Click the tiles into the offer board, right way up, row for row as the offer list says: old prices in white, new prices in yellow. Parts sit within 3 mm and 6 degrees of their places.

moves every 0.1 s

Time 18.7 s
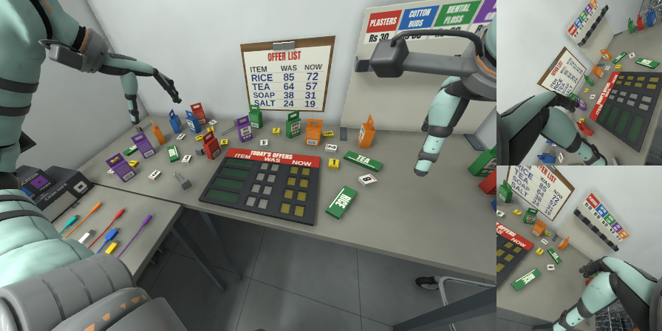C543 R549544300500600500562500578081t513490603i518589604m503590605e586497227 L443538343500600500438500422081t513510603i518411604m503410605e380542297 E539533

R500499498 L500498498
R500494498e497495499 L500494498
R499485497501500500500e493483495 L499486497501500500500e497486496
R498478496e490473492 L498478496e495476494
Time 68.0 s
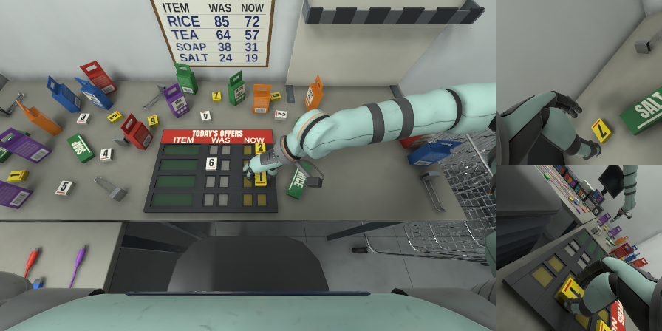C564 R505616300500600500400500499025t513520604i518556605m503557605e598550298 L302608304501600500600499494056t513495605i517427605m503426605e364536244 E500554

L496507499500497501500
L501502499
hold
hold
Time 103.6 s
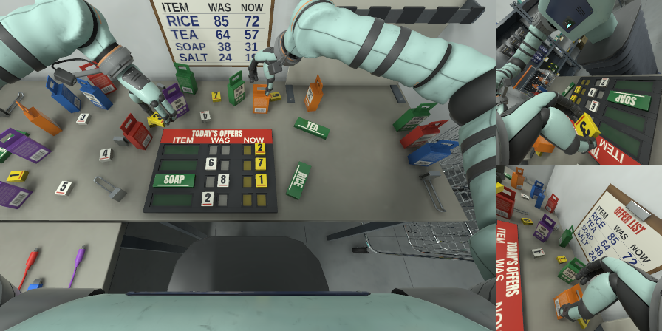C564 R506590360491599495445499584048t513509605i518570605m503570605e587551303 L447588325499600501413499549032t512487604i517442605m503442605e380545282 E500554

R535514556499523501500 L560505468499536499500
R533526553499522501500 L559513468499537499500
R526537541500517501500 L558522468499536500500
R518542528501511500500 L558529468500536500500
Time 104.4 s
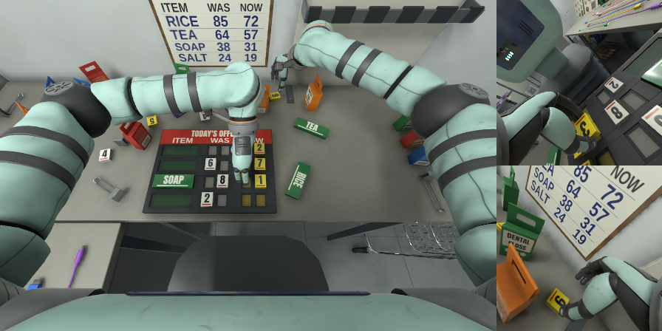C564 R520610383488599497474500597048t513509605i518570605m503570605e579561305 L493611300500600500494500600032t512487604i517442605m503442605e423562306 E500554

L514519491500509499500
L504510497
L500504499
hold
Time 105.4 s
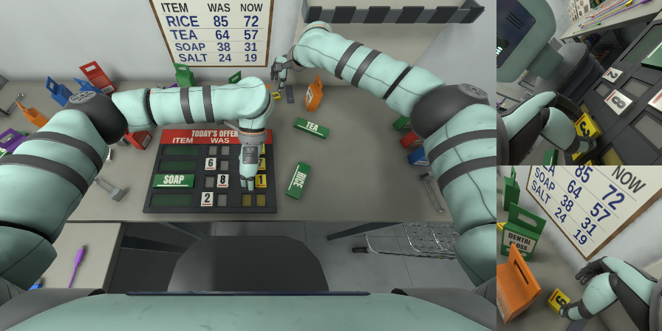C564 R520610383488599497474500597048t513509605i518570605m503570605e579561305 L496616299500600500499500600032t512487604i517442605m503442605e429567306 E500554

L498499499
hold
hold
R500508499t500501500i500498500m500497500 L500501497501501500500
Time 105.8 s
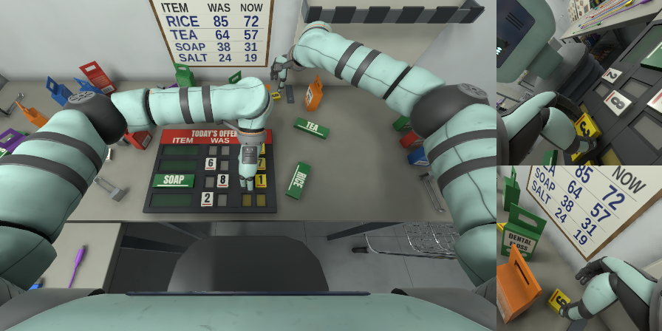C564 R520610383488599497474500597048t513509605i518570605m503570605e579561305 L495616299500600500499500600032t512487604i517442605m503442605e428567306 E500554

R500518498t500503500i500495500m500495500 L500503496501502500500
R500523498500501500500m500495500 L500505497
R500522498t499503500i500495500m500495500 L499506499
R500517499t499504500i500495500m500494500 L499505499
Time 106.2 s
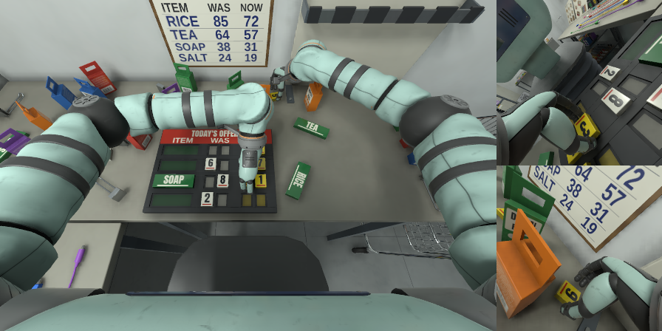C564 R520621383488599497475500597039t513512605i518564606m503564605e577566304 L495619299500600501501499600032t512487604i517442605m503442605e429568305 E500554

R499510499i500495500m500495500 L500503499
Rt500505500i500494500m500494500 L500501499
Rt500505500i500494500m500494500 L499500498
R500499498t500506500i500494500m500494500
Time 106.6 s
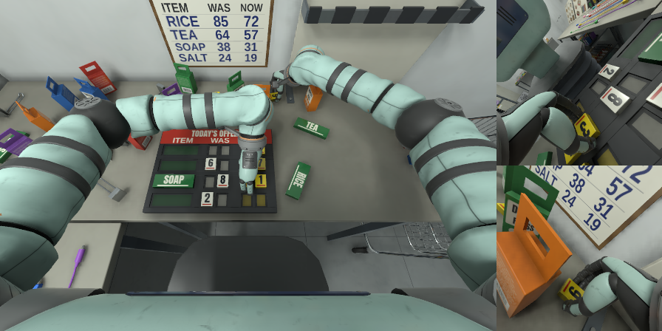C564 R520623383488599497475500597028t513517605i518557606m503557606e576568304 L495620298500600501501499600032t512487604i517442605m503442605e429569305 E500554

Rt500502500i500494500m500494500 L500500499
Rt500506499i500497499m500498499
Rt501515496i500492497m501496498
Rt502524493i499488496m501494497 Lt502482497i500512497m500507498
R500498499t502524493i499487496 Lt500494499i500504499m500502499
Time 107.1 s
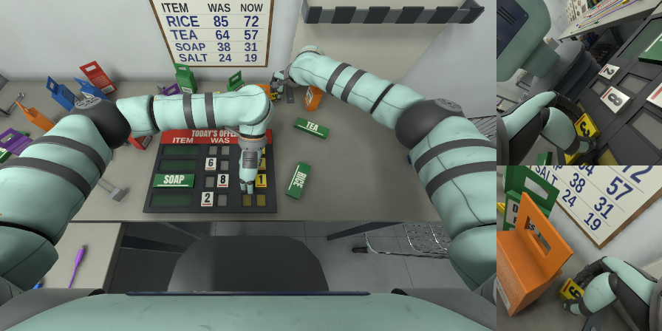C564 R520623383488599497475500597025t513518605i518556605m504556606e577568304 L496620299500600500501500600033t512487604i517442605m503442605e429569305 E500554

Rt502524493i499485495m500491497 L499499499t500501500i500499500m500499500
L499498499t500501500i500498500m500498500
Lt500501500i500498500m500498500
L500497499t500501500i500498500m500497500
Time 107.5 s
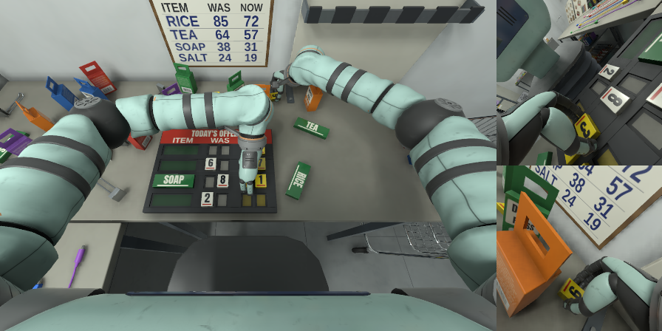C564 R520623383488599497475500597025t513519605i518556605m503556606e577568304 L495620298500600501501499600037t512490604i518440605m503440605e429569305 E500554

L500495499t500504500i500493500m500493500
L499491499t500502500
L499489497499500500500t501499500i500495500
L500491487496500500500t501497500
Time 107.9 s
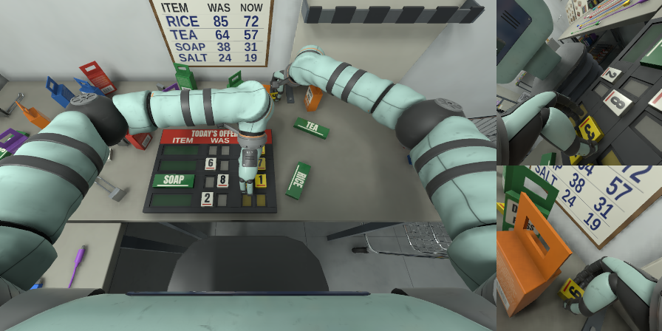C564 R520623383488599497475500597025t513519605i518556605m503556606e577568304 L495617298500600500501500600046t512492604i518434605m503434605e429567306 E500554

L500496479494500500500
L500502484t500498500
L500508493
L500510498
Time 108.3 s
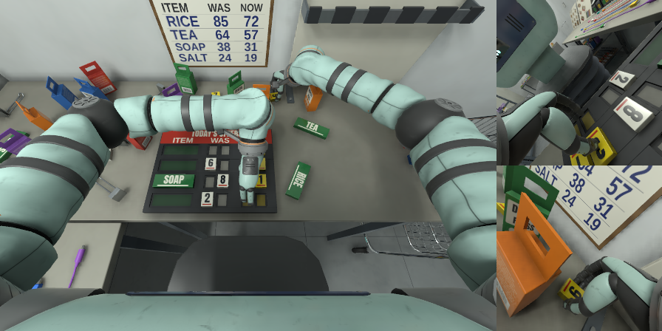C564 R520623383488599497475500597025t513519605i518556605m503556606e577568304 L496617292500600495501505600044t513490604i518433605m503433605e428569305 E500554

L499512499
L499512500t499498500
Lt499497501
hold
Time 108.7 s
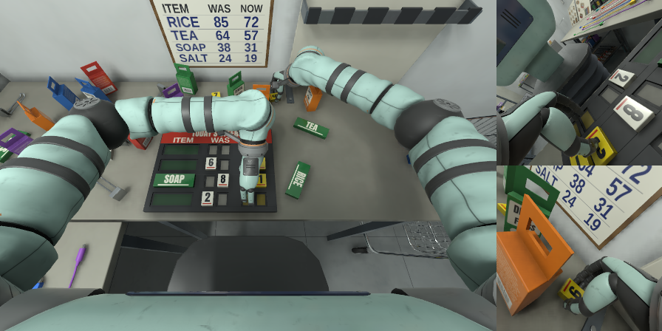C563 R520623384488599497475500597025t513519605i518556605m503556606e576568305 L496618293500600498501502600044t514490604i518433605m503433605e428569306 E500554

hold
R500491500 L498501499t498500501i500497500m500497500
R500482499 L498493499t498505501i500493500m500493500
R499469499 L499489499t499506501
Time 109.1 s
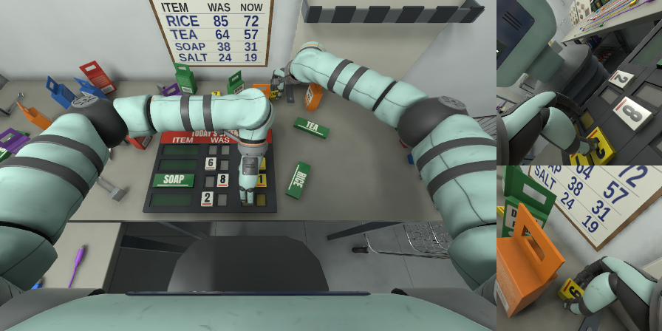C564 R520620383488599497475500597025t513519605i518556605m503556606e577566304 L496616292500600496501504600047t512490605i518430605m503430605e428568305 E500554

R499457497 L497487500498498500500t500505500
R499453493500498500500e508476503 L487484503499492500500
R497454487500495500500e510476501 L475480509500484500500
R494456472500489500500e518479496 L459479518500474500500
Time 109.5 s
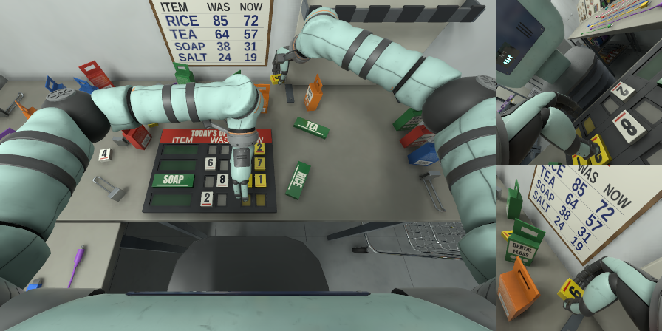C564 R519601380488599497472500596025t513519605i518556605m503556606e582556305 L490610294501600495488505599056t512495605i518427605m503426605e419564305 E500554

R491459455499482500500 L445478525500465500500t501500500
R489472441499477500500 L439478527500460500500
R488485433499474500500 L437479528500459501500
R488494430499472500500 L437479528500459501500
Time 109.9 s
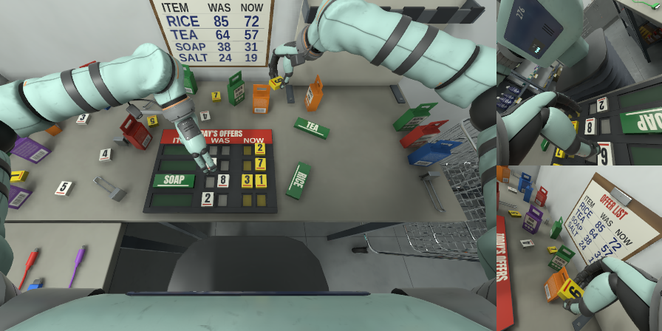C564 R516589357490599494443499582024t513519605i518555605m503556606e595551299 L464601307504600497435505576056t513495605i518427605m503426605e388556290 E500554

R489498430499472500500 L437479528500459501500
R489503430498472500500 L437479529500459502500
R488507431498472500500 L437480529500458502500
R488517431499472500500 L437487529500458501500
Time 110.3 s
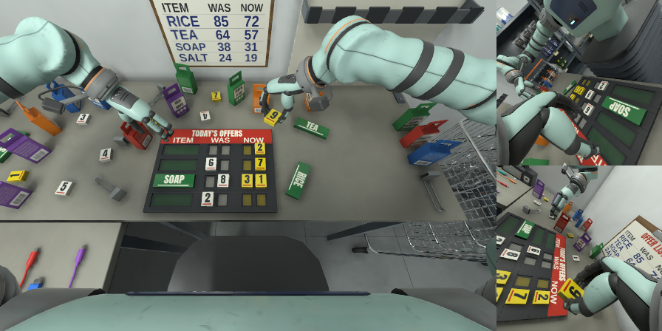C564 R511589330494599490417500556024t513519605i518555605m503556606e603552294 L440593318504600499404504529056t513495605i518427605m503426605e371545269 E500554

R488529430499472500500 L438494529501459501500
R489536432498473500500 L438500529500459502500
R490538436498474501500 L438505529500459502500e495487482
R491537449499479501500 L438512529500459502500
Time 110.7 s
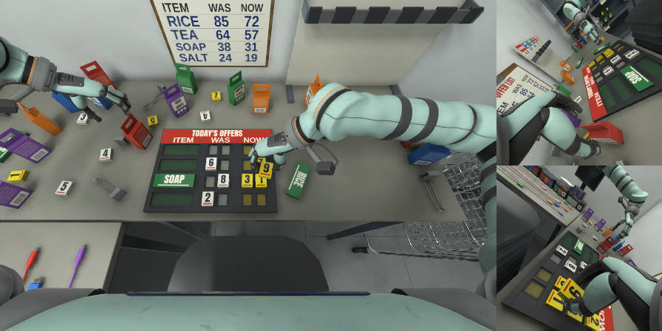C564 R507602300499599488402501518024t513519605i518555605m503556606e603564292 L411591332503600500406503465056t513495605i518427605m503426605e366537256 E500554

R494534464499486500500 L438517529500458501500
R497523481499493500500 L438520529500458501500
R500512493 L439520529500459502500
R501505498500499500500 L441520528500459502500
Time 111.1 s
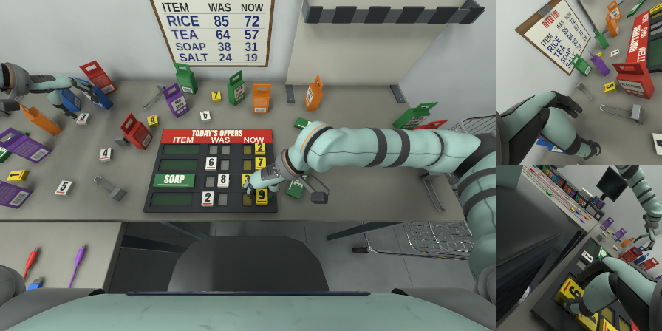C564 R505615287500599487400500500024t513519605i518555605m503556606e601573290 L379600346502600500453501412056t513495605i518427605m503426605e366539256 E500554

L445520526500462501500
L458519521500470501500
L472518514500479502500
L487512507500489502500
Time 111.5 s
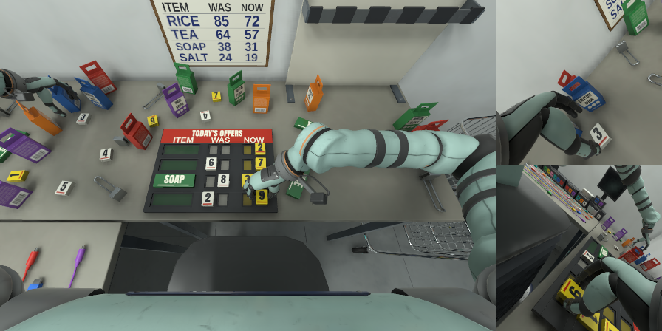C564 R505616287501599487400500499024t513519605i518555605m503556606e601573290 L359608355501600500497500400056t513495605i518427605m503426605e368545262 E500554

L498506503
L502503500
hold
hold
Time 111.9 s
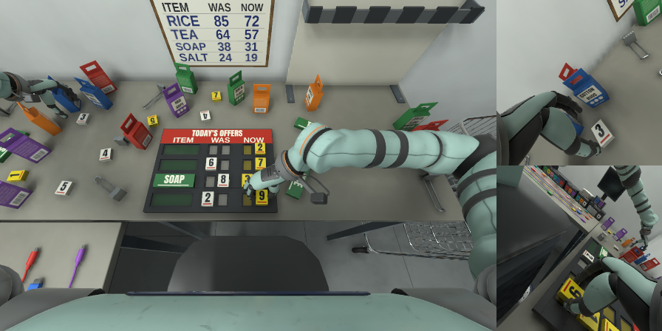C564 R505616287500599487400500499024t513519605i518555605m503556606e601573290 L358610356500600500500500400056t513495605i518427605m503426605e368546263 E500554

Rt501523493
hold
hold
L502498499
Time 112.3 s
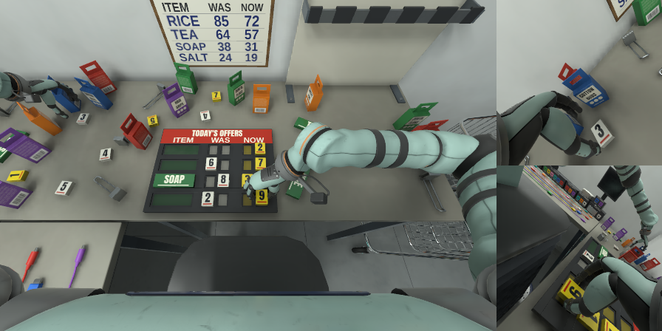C564 R505616287500599487400500499024t512519605i518555605m503556606e601573290 L358610356500600500500500400056t513495605i518427605m503426605e368546263 E500554

R502499499 L503498499
hold
L502497499
hold
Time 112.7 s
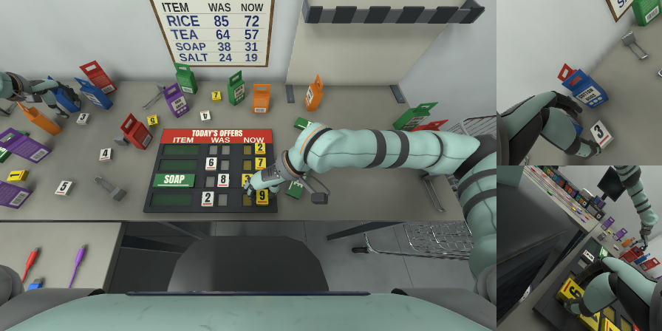C564 R505616287500599487400500499024t512519605i518555605m503556606e601573290 L358610356500600500500500400056t513495605i518427605m503426605e368546263 E500554

hold
R501501498 L501508499t500496500i500505500m500505500
R501503498501499501500 L501518499500499500500
R500505498 L501521499i500505500m500505500e503511508
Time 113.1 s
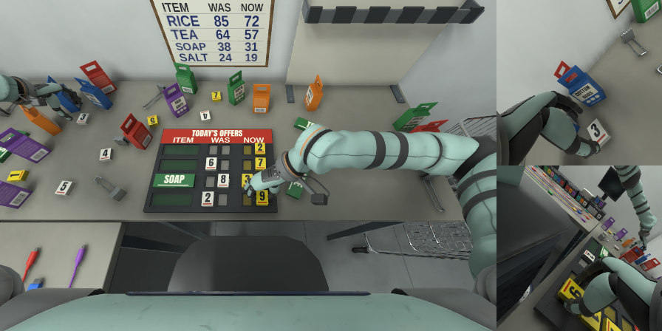C564 R505617287500599488400500499024t512519605i518555605m503556606e601574289 L358614356500600500501500400050t513493605i518430605m503430605e369548264 E500554

R500505499 L501521499t500497500i500505500m500505500e504510508
R501504499 L502515499t500497500i500505500m500505500
R501503499 L502509498t500496500i500505500m500505500
Lt500496500i500505500m500505500
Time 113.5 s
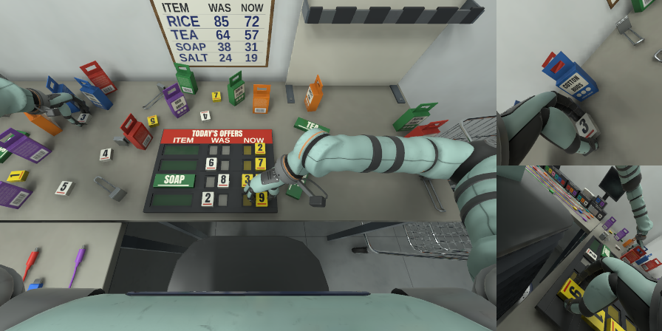C564 R505619287500599488400500499024t512519605i518555605m503556606e601575288 L359622356500600500501500400042t513490605i518435605m503435605e370551266 E500554

R501500499 L501499499t500496500i500505500m500505500
Lt500496500i500505500m500505500
Lt499500500i500501500m500503500
Lt500492499i500505499m500502499
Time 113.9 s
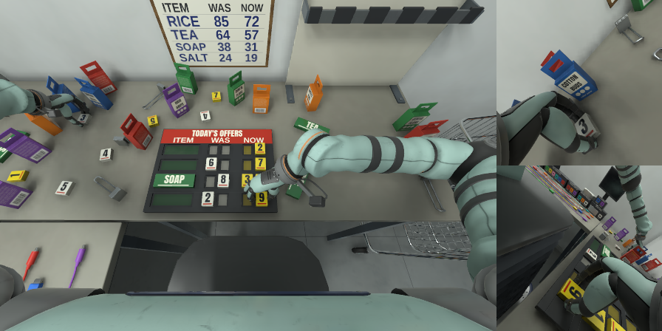C564 R505620287500599488400499498024t512518605i518555605m503556605e601576288 L358623356500600500501500400036t513488605i518440606m503440606e370552266 E500554

Lt501483496i500509497m501504498
Rt501518495i500489497m500493497 Lt502476494i500513496m501506497
R501499499t500506499i500496499m500498499
Rt500499500i500501500m500501500 Li499515497m500509498
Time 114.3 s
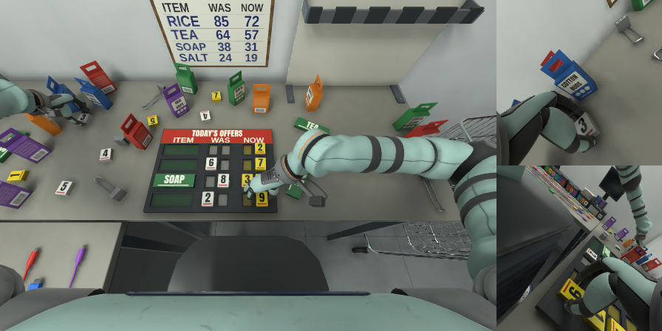C564 R505620287500599488400500499026t512517605i518555605m503556605e601576288 L358623356500600500501500400033t513485604i518440605m504439605e370552266 E500554

R501498499t500499500i500502500
R501497499t500499500i500502500m500502500 Li499515496
R501497499t500499500i500502500m500503500
R501496499t500496500i500506500m500507500
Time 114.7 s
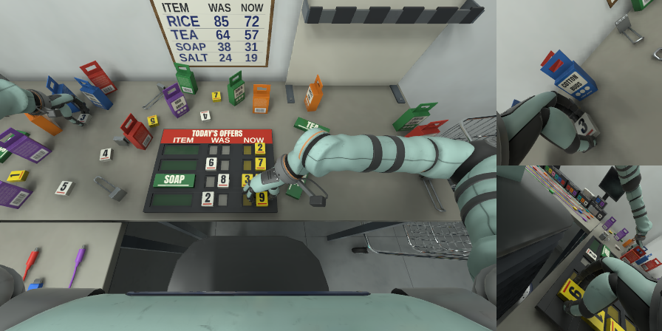C564 R505619287500599488400500499031t512515605i518558605m503559605e601575288 L358623356500600500501500400033t513486604i517441605m503440605e370552266 E500554

R501492499t501497500
R499489499500500501500t501500500m500503500
R490491499500500504500
R482496499500501506500t500502500
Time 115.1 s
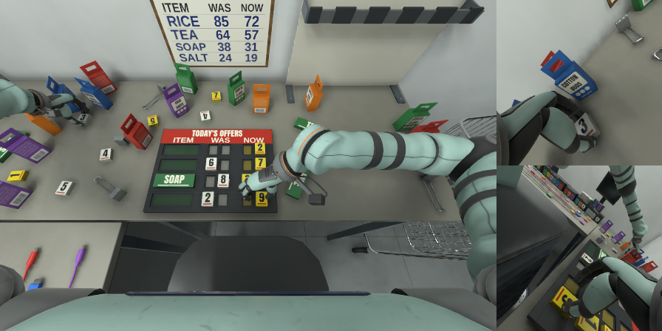C564 R502616287496599488400496499037t513514605i518563605m503563605e600574290 L358623356500600500501500400033t513486604i517441605m503440605e370552266 E500554

R488503499500501504500
R496508499
R500509499
R501511499
